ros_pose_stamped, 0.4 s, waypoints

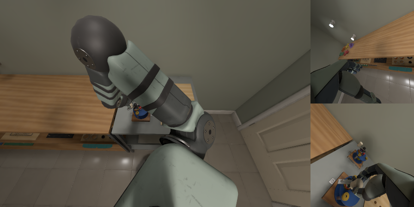R 445 -268 190, 0 0 -100, 48 -88 1, 20, tips 12 22 104, 20 54 106, 5 55 105, -8 36 47. L 511 279 421, 0 0 -100, -100 0 0, 81, tips 13 10 103, 18 -89 104, 3 -89 105, -11 -90 102. Base. Head -54 55. Camera 96 -56 734, 33 -46 -82, -81 -59 0
right_pose: {position: {x: 0.4446, y: -0.2675, z: 0.1903}, orientation: {x: 0.968, y: 0.250, z: 0.001, w: 0.003}}
right_gripper: {position: 0.0199}
right_thumb: {thumb_x: 0.0121, thumb_y: 0.0219, thumb_z: 0.1042}
right_index: {index_x: 0.0200, index_y: 0.0538, index_z: 0.1057}
right_middle: {middle_x: 0.0047, middle_y: 0.0548, middle_z: 0.1047}
right_ring: {ring_x: -0.0083, ring_y: 0.0358, ring_z: 0.0470}
left_pose: {position: {x: 0.5111, y: 0.2791, z: 0.4214}, orientation: {x: 0.707, y: -0.707, z: 0.000, w: 0.001}}
left_gripper: {position: 0.0806}
left_thumb: {thumb_x: 0.0126, thumb_y: 0.0103, thumb_z: 0.1033}
left_index: {index_x: 0.0177, index_y: -0.0890, index_z: 0.1043}
left_middle: {middle_x: 0.0034, middle_y: -0.0895, middle_z: 0.1053}
left_ring: {ring_x: -0.0106, ring_y: -0.0901, ring_z: 0.1021}
base: {forward: 0.0000, left: 0.0000, turn_left: 0.000}
head: {pan: -0.945, tilt: 0.961}

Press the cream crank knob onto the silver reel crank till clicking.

right_pose: {position: {x: 0.4670, y: -0.2542, z: 0.1779}, orientation: {x: 0.954, y: 0.299, z: 0.000, w: 0.003}}
right_gripper: {position: 0.0052}
right_thumb: {thumb_x: 0.0132, thumb_y: 0.0304, thumb_z: 0.1023}
right_index: {index_x: 0.0191, index_y: 0.0487, index_z: 0.1044}
right_middle: {middle_x: 0.0047, middle_y: 0.0518, middle_z: 0.1037}
right_ring: {ring_x: -0.0082, ring_y: 0.0359, ring_z: 0.0469}
left_pose: {position: {x: 0.5113, y: 0.2784, z: 0.4217}, orientation: {x: 0.707, y: -0.707, z: -0.001, w: 0.000}}
base: {forward: 0.0001, left: 0.0000, turn_left: 0.000}
